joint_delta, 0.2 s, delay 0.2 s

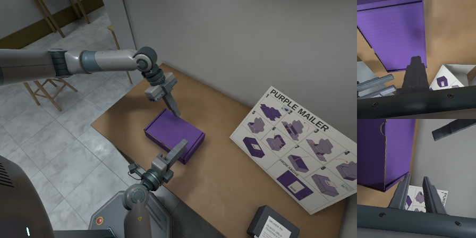R joints -5 17 -55 114 -60 -53 159, 486 -16 934, 95 15 -26, 26 4 97, 30. L joints 40 37 -55 104 68 -72 -31, 567 105 950, 7 -49 -87, 99 15 0, 0. Torso joints 896. Base. Camera 293 -213 1568, 35 40 -84, 72 -69 -3

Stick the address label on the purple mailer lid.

R361561696559509672503500 L500500500499501500500501 B500500500
